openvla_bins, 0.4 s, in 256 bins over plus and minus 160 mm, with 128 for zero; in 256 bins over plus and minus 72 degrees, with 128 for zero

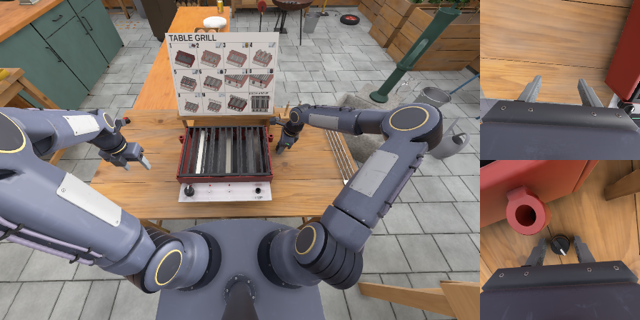R 192 -62 825, -17 49 86, 23 -83 51, 51. L -385 25 635, 0 53 85, 100 -2 1, 68. Base. Camera 1504, 0 -53 -85

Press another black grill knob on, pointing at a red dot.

128 128 128 128 128 128 9 128 128 128 128 128 128 157 128 128 128
